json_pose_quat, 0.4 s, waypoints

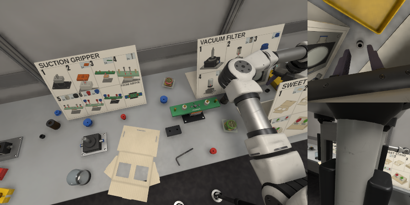R 643 -392 56, 0 1 -100, -71 -71 -1, 38. Base. Camera 356 293 655, 49 -8 -87, -22 -97 -4
{"arm": {"position": [0.643, -0.392, 0.056], "rotation": [0.006, -0.924, 0.383, 0.004], "gripper": 0.038}, "base": [0.000, 0.000, 0.000]}

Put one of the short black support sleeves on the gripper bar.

{"arm": {"position": [0.640, -0.393, 0.015], "rotation": [0.002, -0.924, 0.383, 0.004]}}
